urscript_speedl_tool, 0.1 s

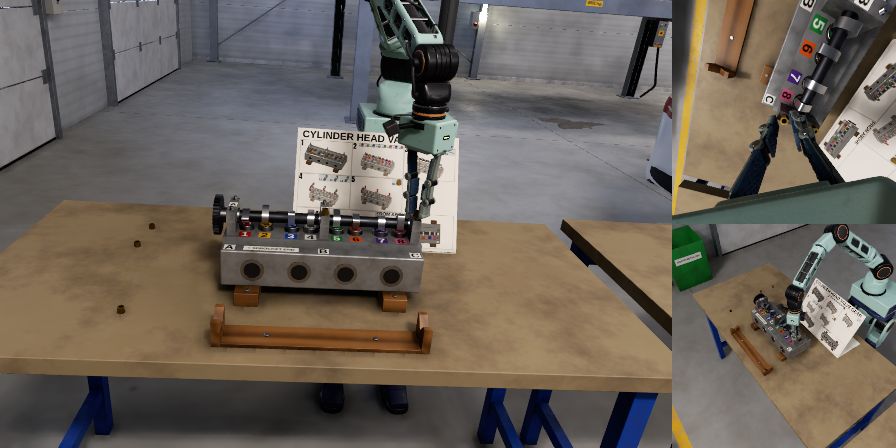R 194 381 1011, 3 100 3, -65 0 76, 22. Base. Camera 1387, 3 39 92, 100 -7 0

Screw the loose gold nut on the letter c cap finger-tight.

speedl(in_tool([-0.004, -0.001, 0.005, 0.00, 0.11, -1.17]), a=5)
rq_move(214)
set_base([0.000, 0.000, 0.00])
